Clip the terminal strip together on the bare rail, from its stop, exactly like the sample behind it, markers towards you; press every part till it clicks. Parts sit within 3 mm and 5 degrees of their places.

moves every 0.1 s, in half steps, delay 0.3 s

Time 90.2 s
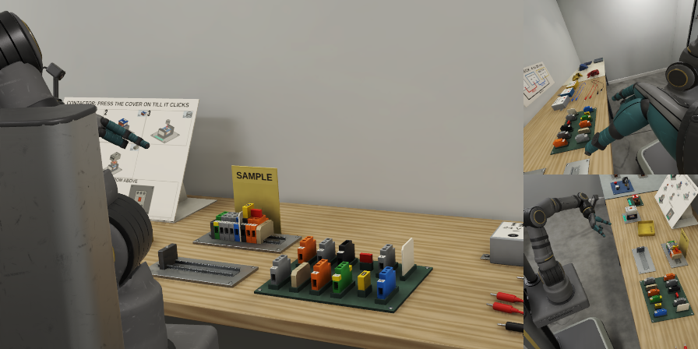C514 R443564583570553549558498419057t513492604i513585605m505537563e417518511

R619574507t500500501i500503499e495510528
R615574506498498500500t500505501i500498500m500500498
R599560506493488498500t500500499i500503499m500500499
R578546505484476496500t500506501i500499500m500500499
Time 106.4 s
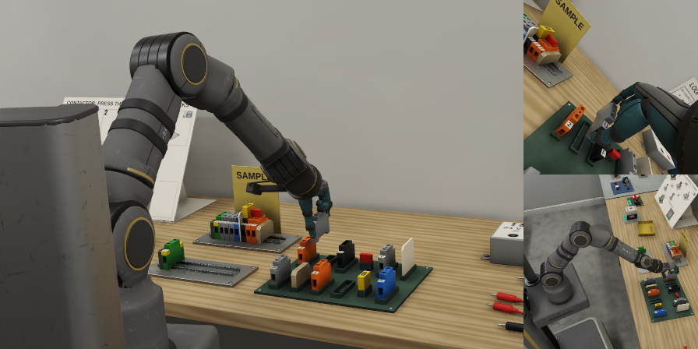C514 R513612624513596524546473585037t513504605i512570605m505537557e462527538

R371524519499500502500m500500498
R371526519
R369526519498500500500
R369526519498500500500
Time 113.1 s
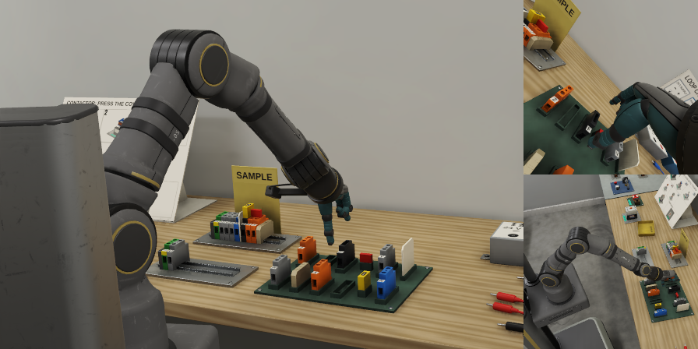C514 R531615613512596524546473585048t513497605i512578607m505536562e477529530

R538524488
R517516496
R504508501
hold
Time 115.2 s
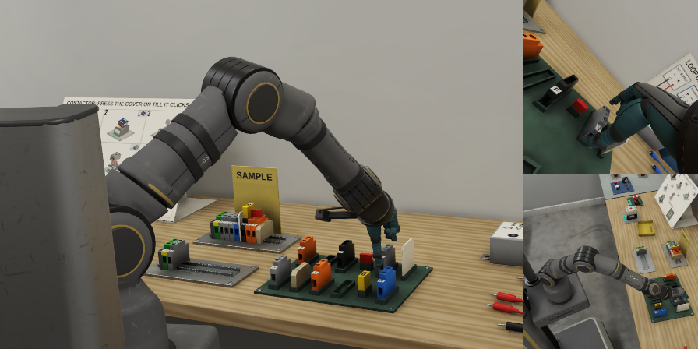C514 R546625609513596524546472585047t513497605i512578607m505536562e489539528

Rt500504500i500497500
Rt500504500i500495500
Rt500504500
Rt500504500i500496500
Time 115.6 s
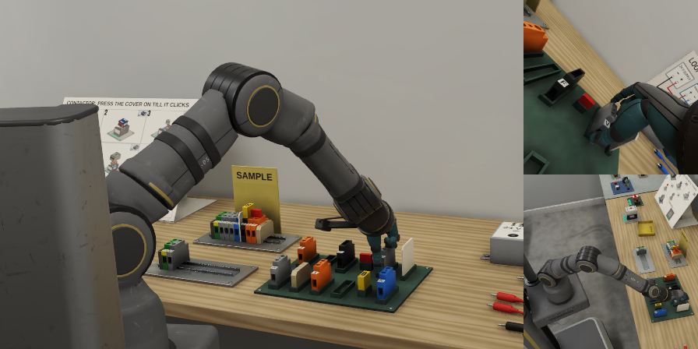C514 R546628609513596524546472585043t513503605i512580605m505536562e489540530

R500496500t500502500
R498480500t501509500i501490501m500500498
R494458501t501516499i501483500m500500497
R479430505t501519498i501481499
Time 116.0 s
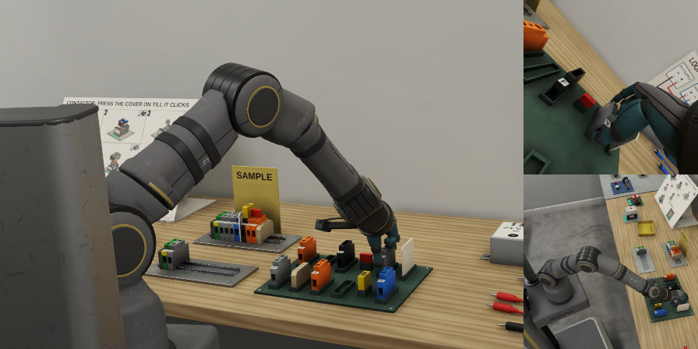C514 R546628609513596524546472585038t513505604i512576605m505536562e489540530

R459414510t501520498i501481498m500500497
R428418518498500500500t501520498m500500497
R401438525
R382468530499498502500m500500497
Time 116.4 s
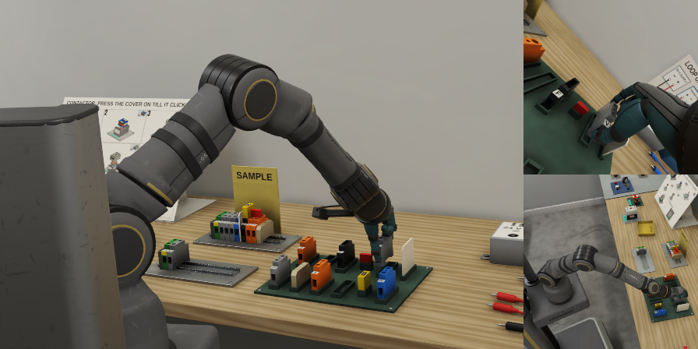C514 R543619609513596524546472584036t513506605i513573606m505536559e487535526

R374490532499500502500
R374504530499500502500
R372510533t501521498m500500498
R372512533
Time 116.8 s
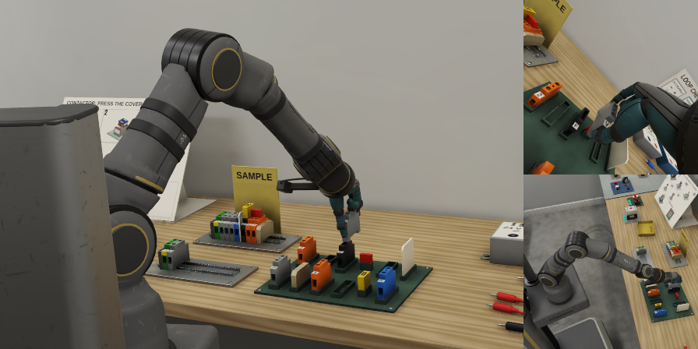C514 R528611613513596524545473585036t513506605i513572605m506536556e477527527

R370514533498500500500
R370514533m500501498
R368516534499500502500
R368516534499500502500
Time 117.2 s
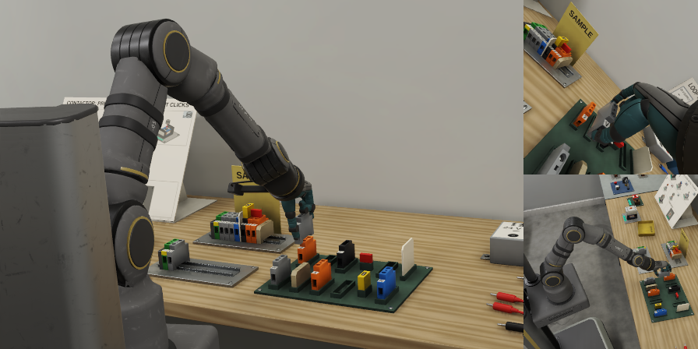C514 R504613619512597523546474585036t513506605i513572605m506537554e455523536

R368516532
R370516533
R370518533
R374522532
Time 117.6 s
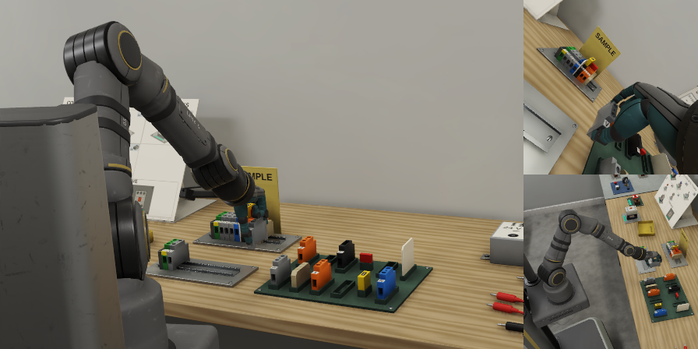C514 R485616623511597522546476585036t512506605i513572605m506537553e443524539

R381526528
R407530522
R436534514
R467526508
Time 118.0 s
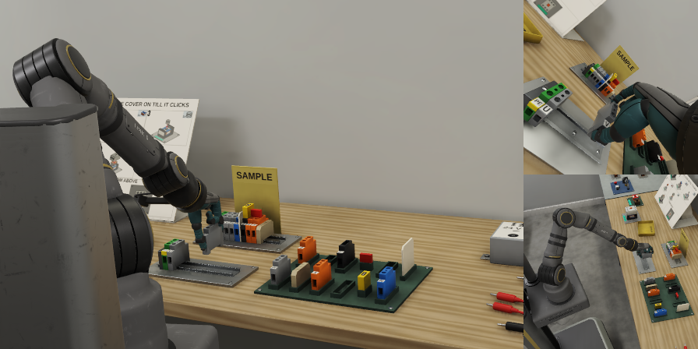C514 R461620629511597522546476585036t512506605i513572605m506538553e420532540

R488518503
hold
hold
hold
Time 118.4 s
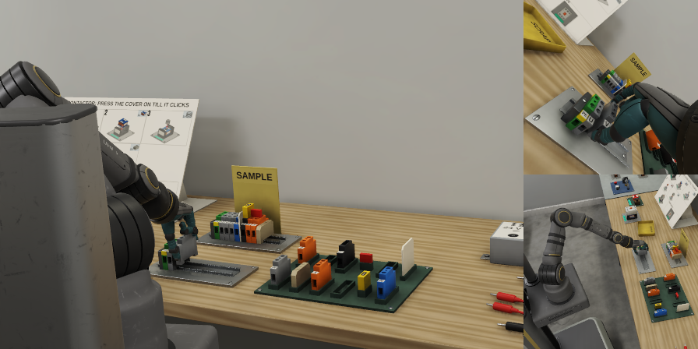C514 R453624631511597522546476585036t512506605i513572605m506538553e412537541

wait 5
R502504501496500509500
R500506502492498517500
R499508504
R497508505496498509500
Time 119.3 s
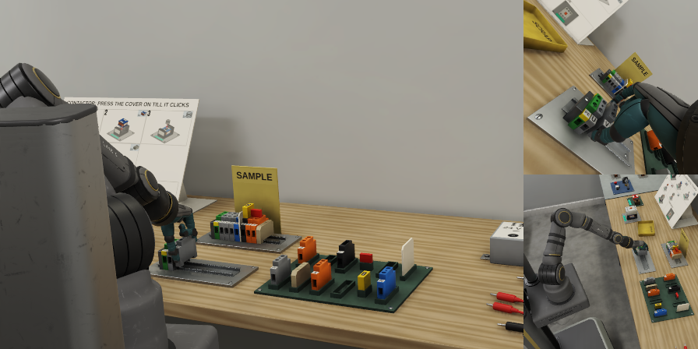C514 R453625631511597522546476585036t512506605i513572605m506538553e413537541

R495508503
R493506504
hold
hold
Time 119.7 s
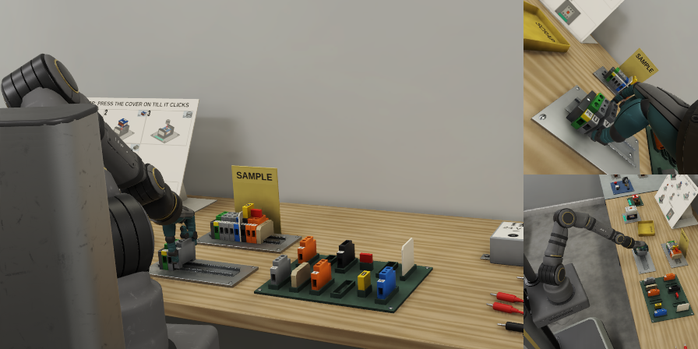C514 R452626631504598518547482586036t512506605i513572605m506538553e419535543

hold
R498506500t503525496i502477497
R498512500t505539489i504463491m500500501
R496518501t506545485i506457487
R496522501t506547483i506455485
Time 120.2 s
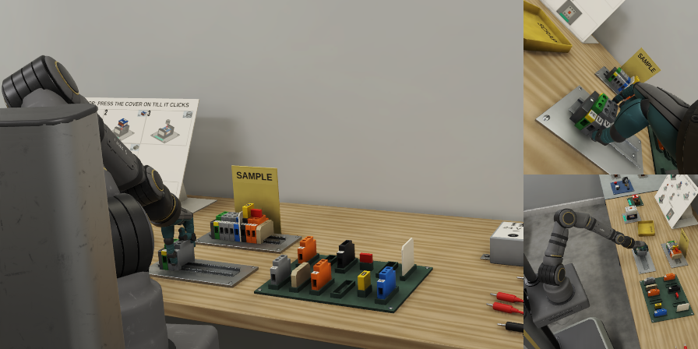C514 R451627632503598518547482586036t512507605i512573605m506538553e419535543

R496528501
R496532501i508455485m500500499
Rt506545484
R497528505498500500500
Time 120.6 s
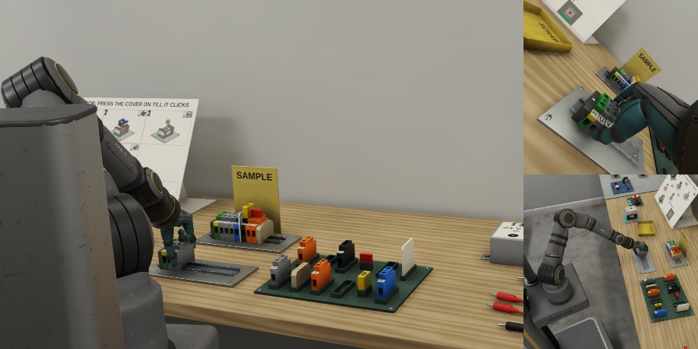C514 R451628632503598519547482586034t511508604i510573605m506538553e418536544

hold
hold
R499514504
R501504504t504535491i505464492
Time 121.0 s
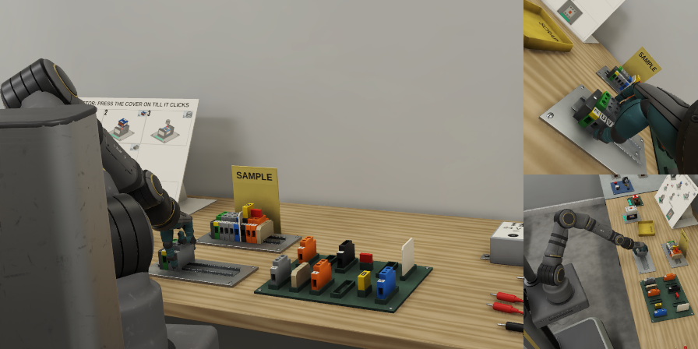C514 R451629631503598519547482586034t510509604i511574605m506538553e418537544

R501502504t501512499i501487500
R501500504t501500500i500501500
Rt501499500
Rt501499500i500502500
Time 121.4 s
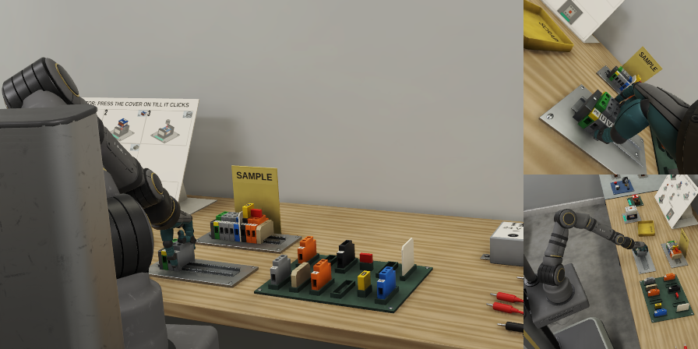C514 R451628632503598518547483586034t510509604i510573605m506538553e419536544

R502500501t501499500i500502500
R504498499t502495500i501506500m500500502
R520494489t503488500i502511500m500499504
R540490477t503489500i502508500m500499509
R570482459501500498500t502495500i502503500
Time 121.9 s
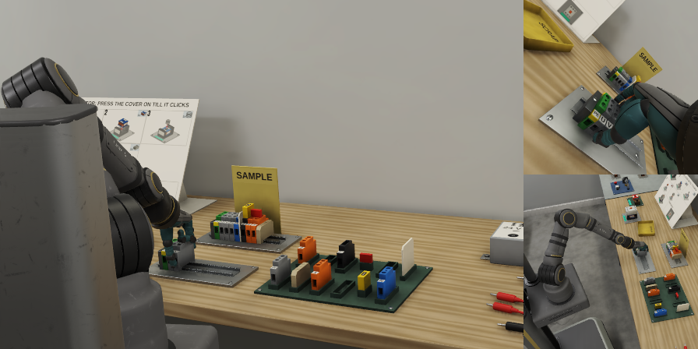C514 R451628632503598518547483586040t509505604i510576605m506537552e418536544

R593476443503500495500i501497500
R607470433502500493500t500503500e560454474
R614470428504502491500i500498500m500500501e561456472
R617470427504502491500e562460470
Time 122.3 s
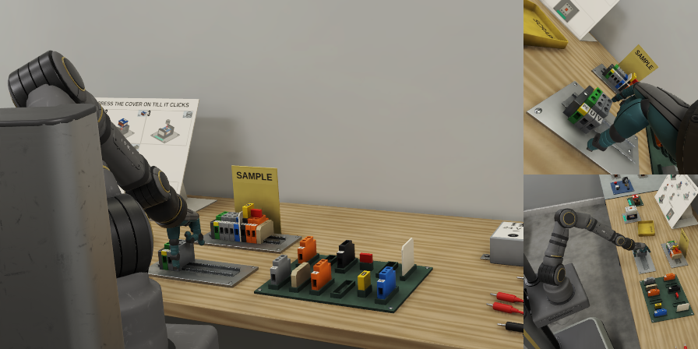C514 R456627629504598518547482586054t512494604i512585605m506536560e422533543

R617472427504502491500e568464468
R618474429502500493500e570470468
R611480432502500493500e567476471
R591492444e557486481
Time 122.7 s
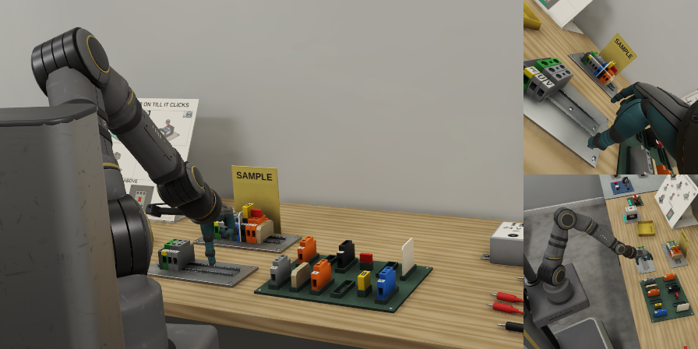C514 R477621616509597521547477585049t512497604i513582605m506536562e436524537

R568504458e542496493
R539510476
R520510491
R506506499
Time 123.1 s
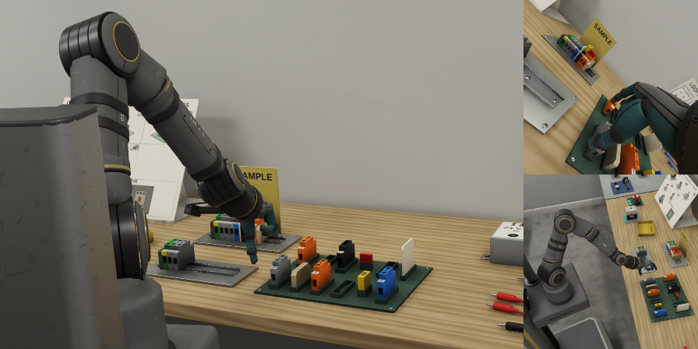C514 R494618606512597523546474585049t512497604i513582605m506536562e446521533

hold
hold
hold
hold
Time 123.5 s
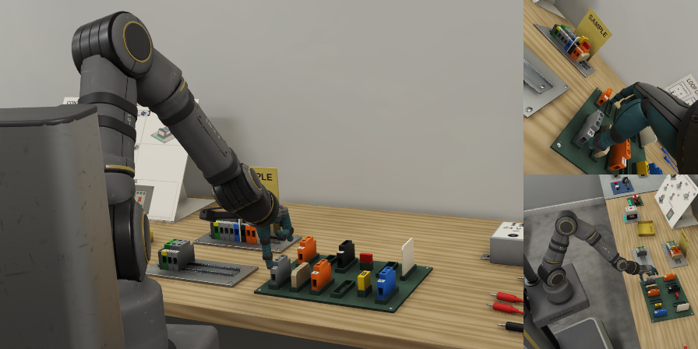C514 R498620604512597523546474585049t512497604i513582605m506536562e447521534

hold
R500514500
R500528500
R500540500
R500542500t500505500i500496500
R500532500t500507500i500494500
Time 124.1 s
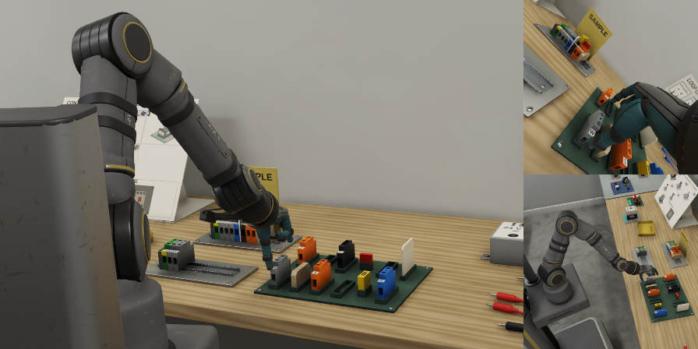C514 R498621604512597522546474585049t512497604i513582605m506536562e447521534

R500522500i500494500
Rt500506500i500494500
R502504500t500506500i500494500
Rt500506500i500494500
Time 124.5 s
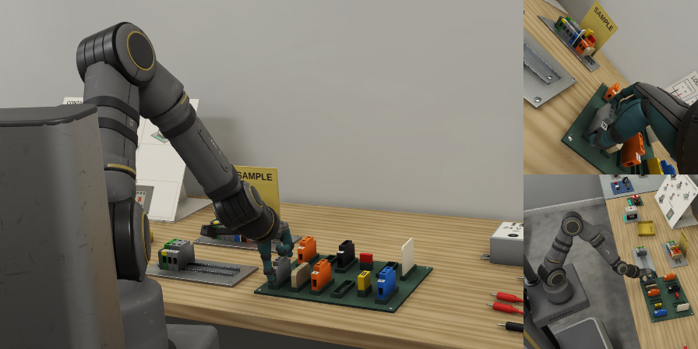C514 R498627604512597522546474585041t512503604i513577605m506536562e447526540

hold
Rt501512500i501487500m500500498
R500496500t501519499i501480499m500500497
R500480500t501521499i501479499
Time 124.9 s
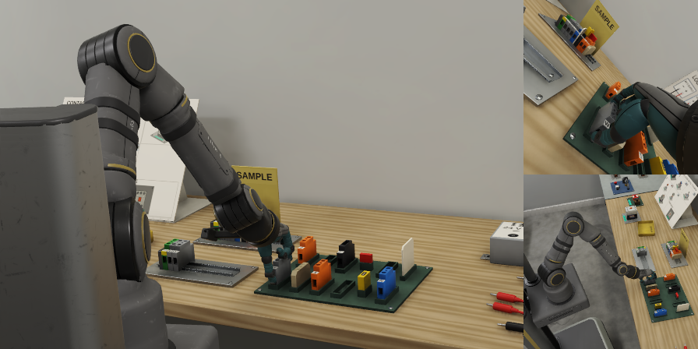C514 R498628603512597522546474585038t512505604i512574605m506536562e447526540

R493462506t501522498i502480498m500500497
R467454523m500500497
R433460544499500502500
R402478562m500500497
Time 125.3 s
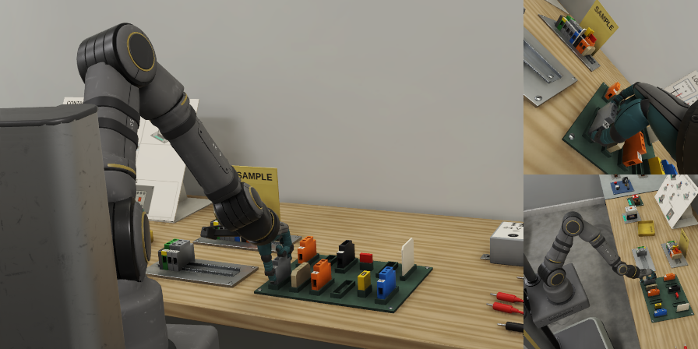C514 R498625604512597523546474585036t512506605i512572605m506536559e447524538

R388492570497500503500
R383504573497500503500
R381506576497500503500m500500498
R383508573
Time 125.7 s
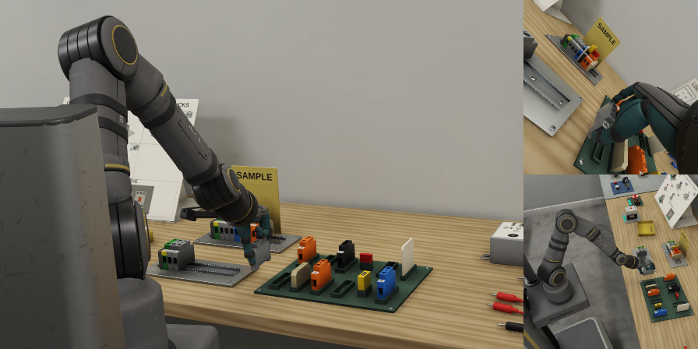C514 R484621612511597522546476585036t512506605i513572605m506536555e439523536

R388510570
R409514556
R434514542500500502500t503522498m500501499
R465514523
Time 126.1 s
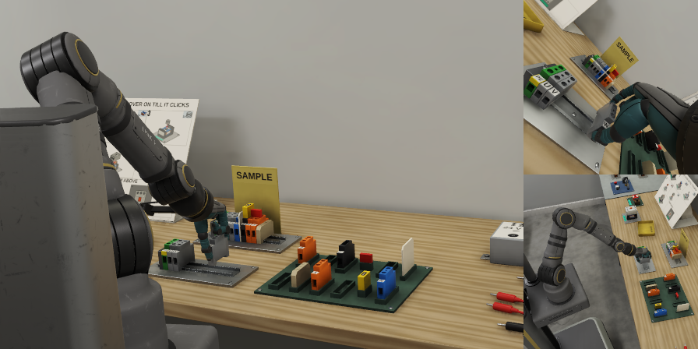C514 R464622624510598520547478586036t512506605i513572605m506536554e423529540

R486510510
hold
hold
R502500500
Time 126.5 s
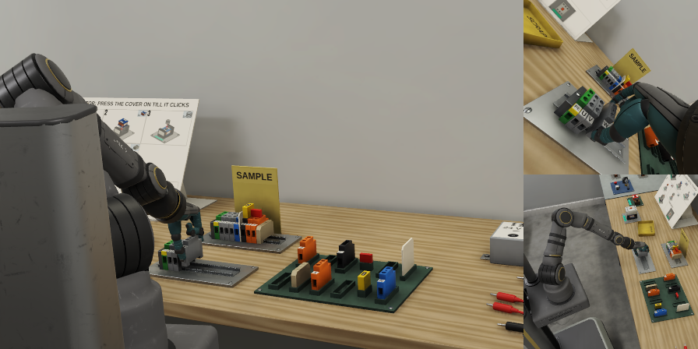C514 R456624629510598520547478586036t513506605i513572605m506537553e417534541

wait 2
R500502502497498503500
R500504502494498508500
R499506504494498508500
R497506503
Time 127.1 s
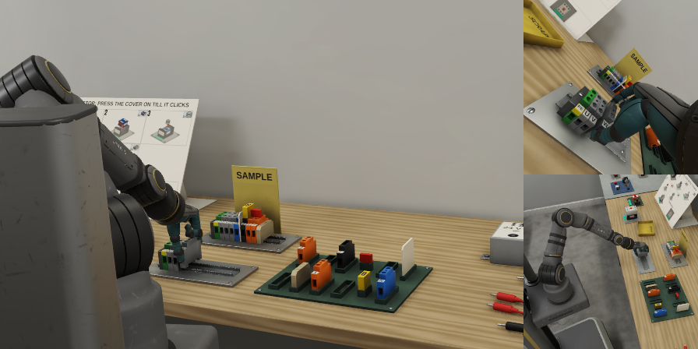C514 R456625630509598520547478586036t513506605i513572605m506537553e416535541

R495506503
R495506503
hold
hold
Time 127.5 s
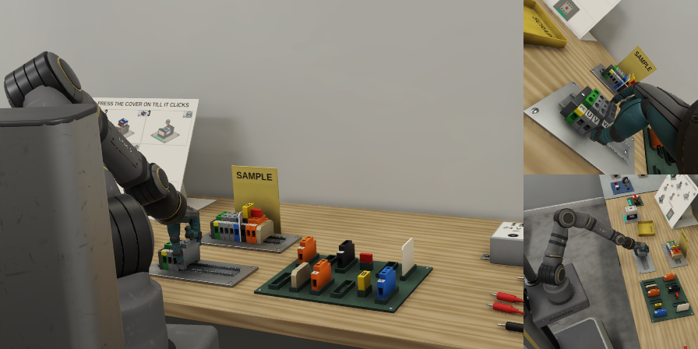C514 R455626630506598517547482587036t513506605i513572605m506537553e420534543

hold
R498506500t502526496i502475496
R496512501t504540489i504462489m500500501
R496518501t505546485i505456485
R494522501t505547484i504455484
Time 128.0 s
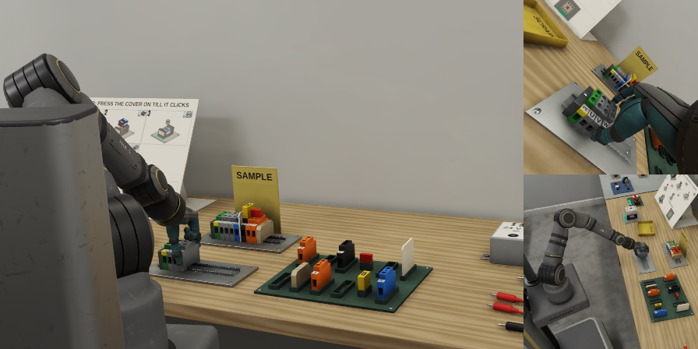C514 R454627630506598517547482587036t513506605i513572605m506537553e419535543

R493526504m500500499
R495530503i505455484
R497530503
hold
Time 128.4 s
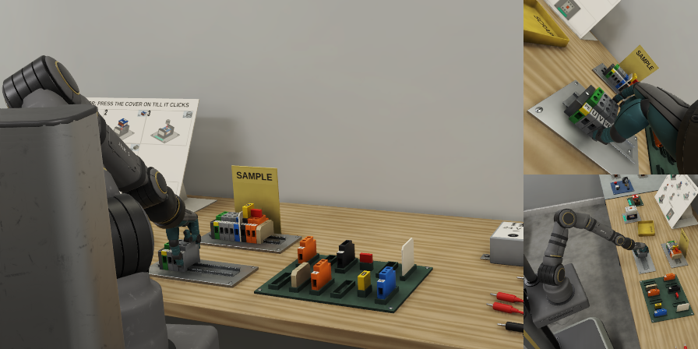C514 R454628630506598518547482586034t510508604i512572605m506537553e419536543

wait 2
R501514504
R503504503t505535491i505463491
R503500503t501512499i501487500
R503500503t500499500i500501500
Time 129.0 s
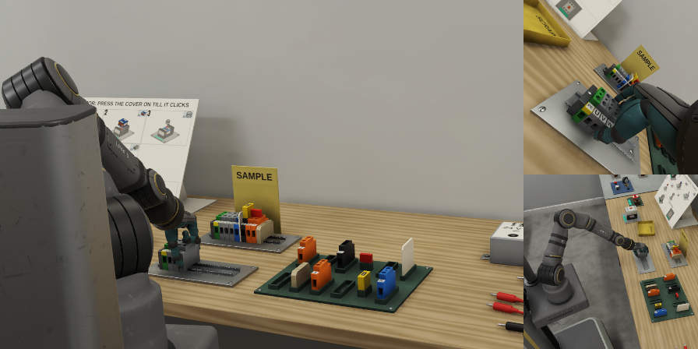C514 R453628630506598517547482587034t509509604i511573605m506537552e419536544

Ri500502500
R502500501t500499500i500503500
Ri500503500
R504496499t501495500i500506500m500500502
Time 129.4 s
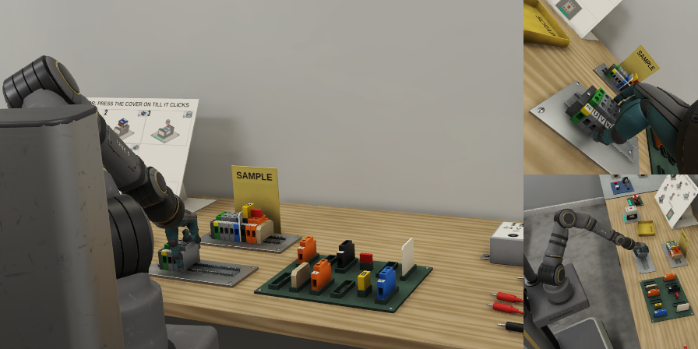C514 R454628630506598517547483587037t509506604i511574605m506537552e419535543

R516486492t503489500i501510500m500500505
R534476481t504489500i501508500m500498506
R565472463t503495500i501502500m500499506
R590474448t501500500i501497500m500500505
R610480437501500498500t500503500m500501504
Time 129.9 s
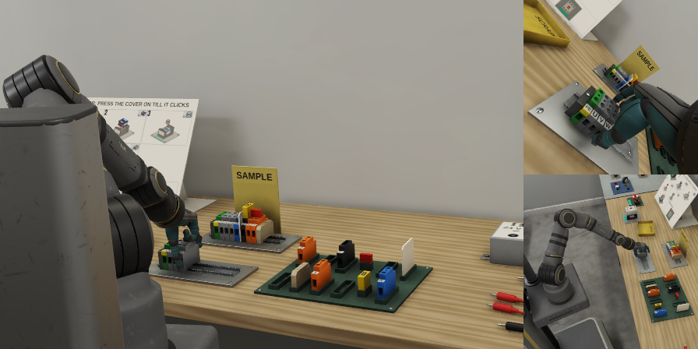C514 R455627630506598517546482587050t510498604i511583605m506537555e421533542

R618482430e587458476
R620486428501500498500e586464472
R622488428501500498500e587470469
R622490429503502497500
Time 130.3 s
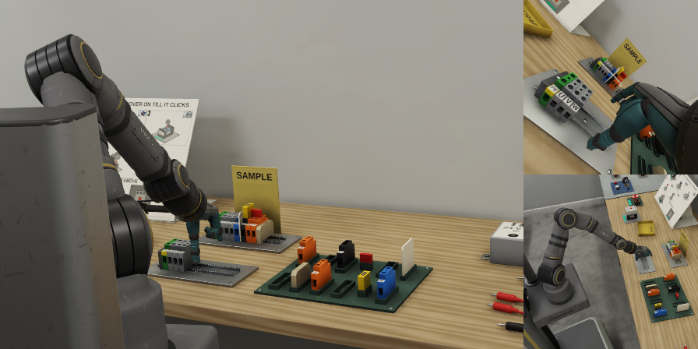C514 R470623622507598517546482587050t512496604i513582605m506537561e434526539

R622488429503502495500
R622488429
R622488428503500497500
R624488427503500497500
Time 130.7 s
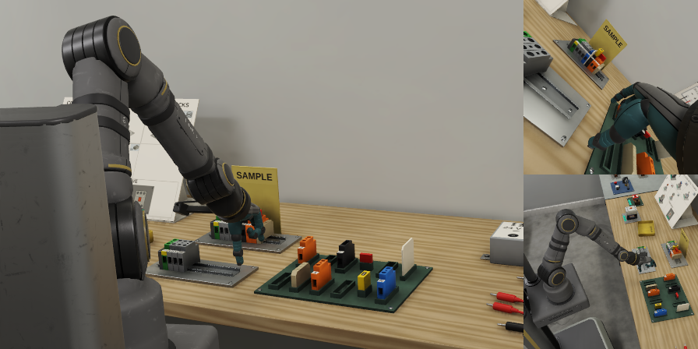C514 R490621610508598519546479586050t512497604i513582605m506537562e448521534

R624490427503500497500
R624490427
R622490428501500498500
R620494430
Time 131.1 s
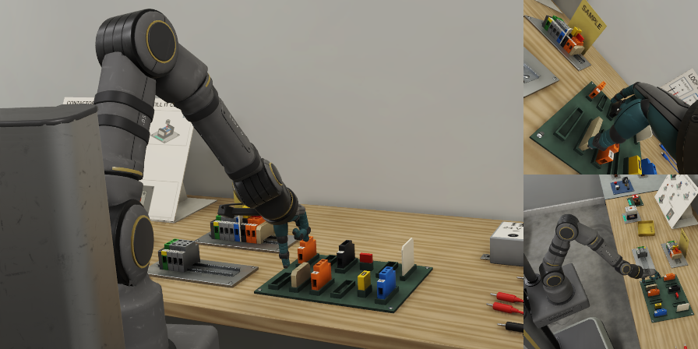C514 R508619600510597521546477586050t512497604i513582605m506537562e457520530

R613498434
R593508445
R568514460
R538516478
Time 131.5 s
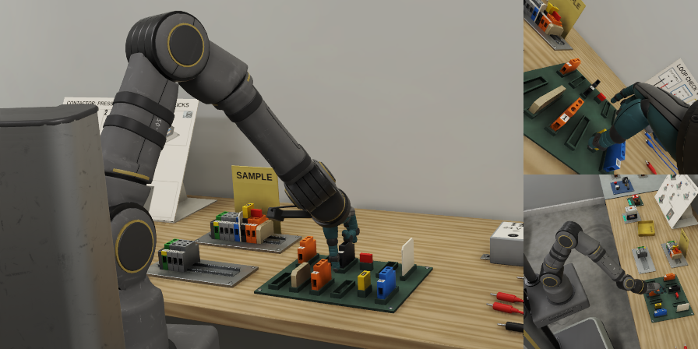C514 R531617587511597522546475585050t512497604i513582605m506537562e470522526

R518512491e509512512
hold
hold
hold
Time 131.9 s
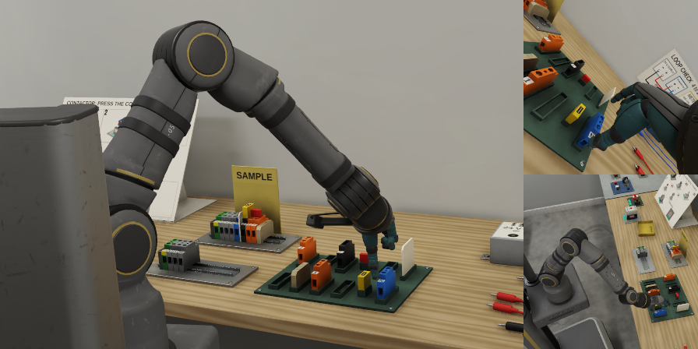C514 R542619580511597522546475585050t512497604i513582605m506537562e475525526

R500500500
hold
hold
hold
hold
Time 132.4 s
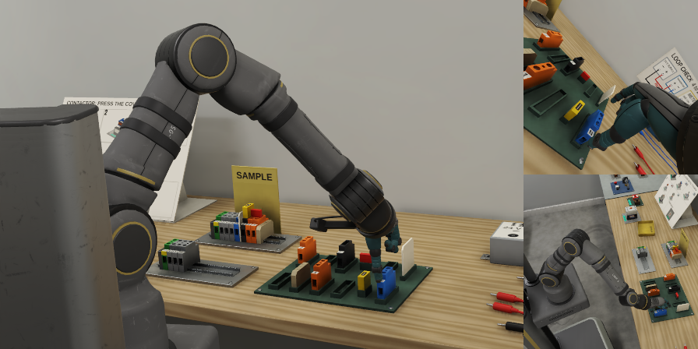C514 R542620580511597522546475585050t512497604i513582605m506537562e475526527

R498500500
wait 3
R500514502
R500528502
R500540502
R500542500t500505500i500496500
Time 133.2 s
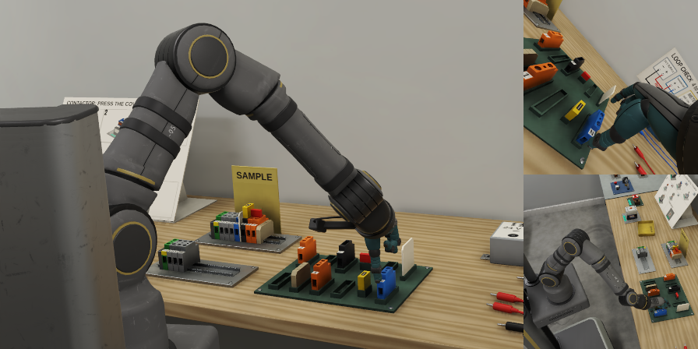C514 R542620580511597522546475585050t512497604i513582605m506537562e475526527

R500532500t500507500i500493500
R500522500
Rt500506500i500494500
Rt500506500i500493500
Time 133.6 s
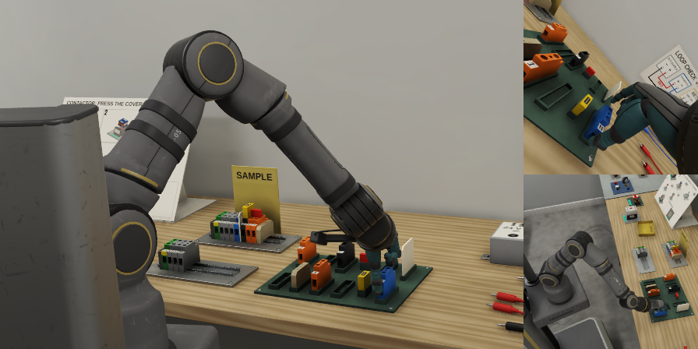C514 R542626580511597522546475585047t512499604i513580605m506537562e477528529

Rt500506500
Rt500507501i500493501
Rt501514500i501486500m500500497
R498498500t502521498i502479498
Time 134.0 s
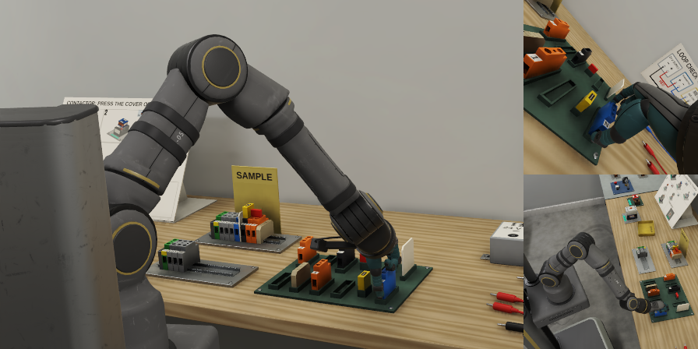C514 R542628580511597522546475585038t512504604i513574605m506537562e478530530

R498482500
R495462503m500500497
R483432513t501520498
R464414522m500500497
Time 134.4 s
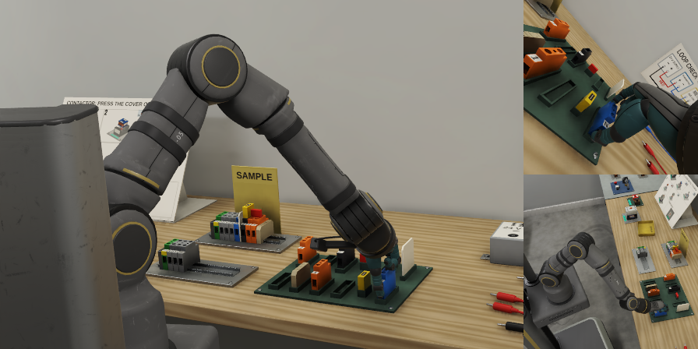C514 R542627580511597522546475585036t513506604i513572605m506537559e478530530

R436420539
R414440551m500500497
R396470562499500502500
R389494566
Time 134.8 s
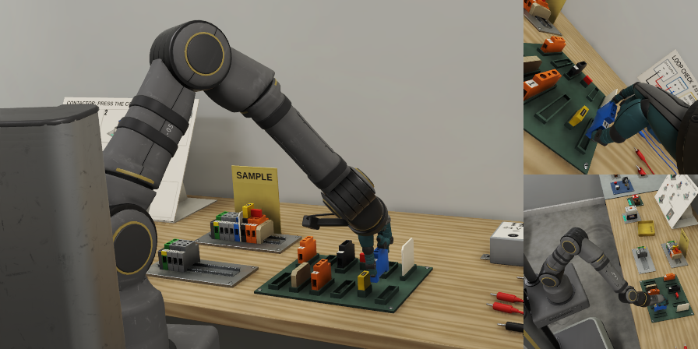C514 R537615583512597522546475585036t513506604i513572605m506537556e470522525

R385510567i501481498m500501498
R387518566499500502500
R387520566
R387520566499500502500
